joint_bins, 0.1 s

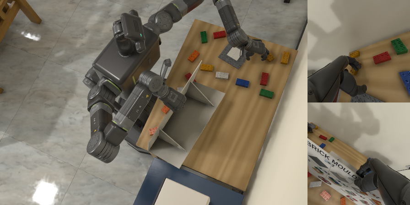R joints 135 35 -82 120 106 -91 82, 340 -59 342, -17 4 -99, 98 13 -16, 0, tips 14 38 124, 22 50 124, 6 49 124, -10 43 56, -22 41 51. L joints 60 78 -61 118 45 -79 80, 460 421 59, 0 -1 -100, -79 -61 1, 54, tips 15 -12 124, 24 -81 125, 7 -82 125, -10 -40 66, -21 -39 60. Torso joints 220. Base. Camera 752 -407 1801, -31 19 -93, 79 59 -15

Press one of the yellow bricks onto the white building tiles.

124 123 127 119 124 130 119 0 128 128 128 128 128 128 128 128 128 128 128 128 128 128 128 131 118 131 110 126 112 141 145 128 128 128 128 128 128 128 128 128 128 128 128 128 128 128 128 128 128 128
